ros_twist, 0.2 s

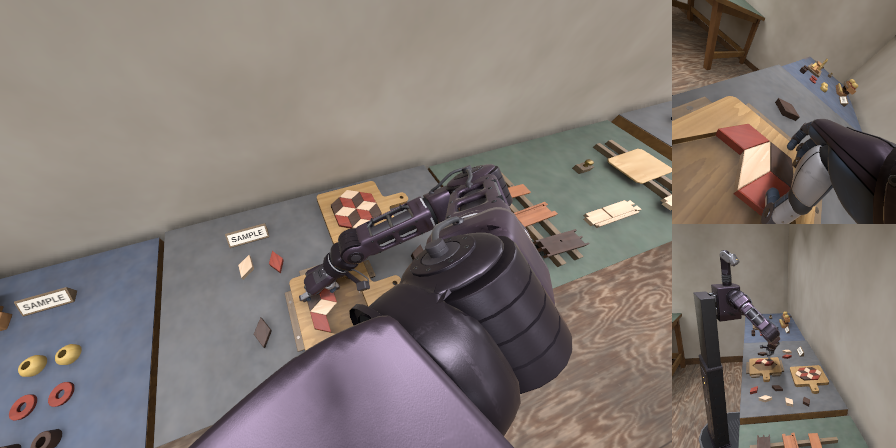R 273 -135 51, -8 3 -100, 34 94 0, 35, tips 13 6 93, 13 72 94, 5 36 60, -8 34 52, -18 33 47. Base. Head -40 57. Camera 103 -49 704, 41 -34 -84, -64 -77 0

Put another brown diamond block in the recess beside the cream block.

twist: {linear: {x: 0.031, y: 0.197, z: 0.024}, angular: {x: -0.04, y: -0.10, z: 0.43}}
gripper: {position: 0.034}
thumb: {thumb_x: 0.000, thumb_y: 0.000, thumb_z: 0.000}
index: {index_x: 0.000, index_y: 0.000, index_z: 0.000}
middle: {middle_x: 0.000, middle_y: 0.003, middle_z: 0.005}
ring: {ring_x: 0.000, ring_y: -0.003, ring_z: 0.006}
little: {little_x: 0.005, little_y: 0.000, little_z: 0.002}
cmd_vel: {linear: {x: 0.000, y: 0.000}, angular: {z: 0.00}}
head: {pan: 0.00, tilt: 0.00}
